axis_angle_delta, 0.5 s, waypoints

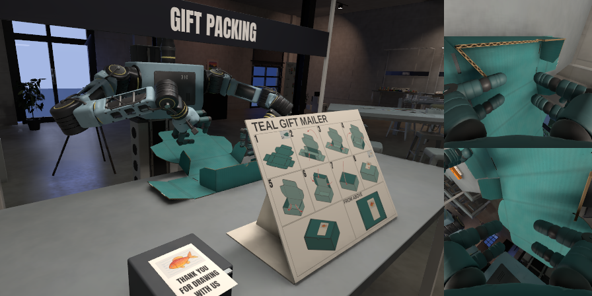R 381 -66 137, -30 69 -66, -31 -73 -61, 38, tips 19 -27 111, 19 27 112, -19 27 111, -19 -27 111. L 509 59 80, -1 -70 -72, 2 -72 70, 33, tips 19 27 112, 19 -22 109, -19 -27 112, -19 27 111. Base. Camera 1175 -595 349, -75 61 -26, 62 78 3

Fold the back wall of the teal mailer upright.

right position: -6.1 -1.0 -2.2; rotation: 0.21 0.98 -0.02 9.9; gripper: 3.8; thumb: 0.0 0.0 0.0; index: 0.0 0.0 0.0; middle: 0.0 0.0 0.0; ring: 0.0 0.0 0.1
left position: 0.1 0.0 -0.6; rotation: -0.74 0.66 -0.11 1.2; gripper: 4.6; thumb: 0.0 -0.1 0.0; index: 0.0 -2.3 0.7; middle: 0.0 0.0 0.0; ring: 0.0 0.0 0.0
base: 0.0 0.0 0.0
